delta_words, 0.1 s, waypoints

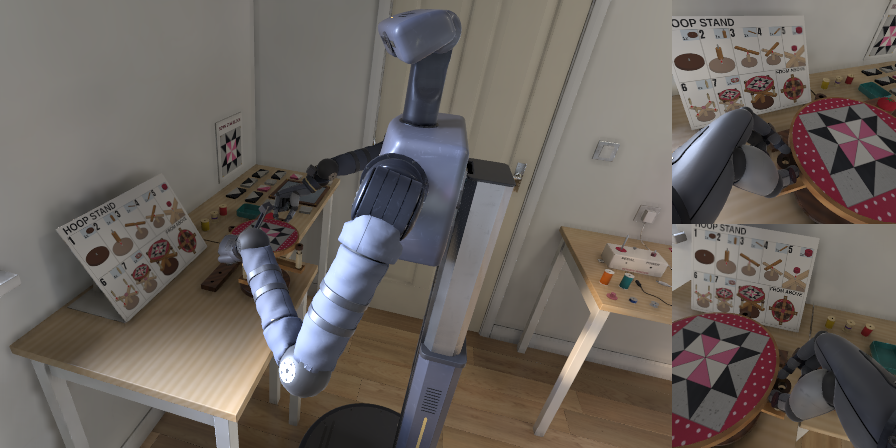R -128 616 1138, -19 86 -47, -94 -2 34, 7, tips 16 31 124, 16 61 125, 6 45 63, -10 43 56, -22 42 51. L -203 617 924, 20 77 61, 94 2 -34, 7, tips 16 -32 124, 16 -63 126, 7 -45 63, -10 -43 56, -22 -41 51. Base. Camera 1650, 4 48 88, 100 -8 0

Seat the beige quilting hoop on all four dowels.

R down 4 tipaway 0 close 7t502513496i502488496m500500500r500500500l500500500 L down 4 close 7t502489497i501511497m500500500r500500500l500500500 B500500500
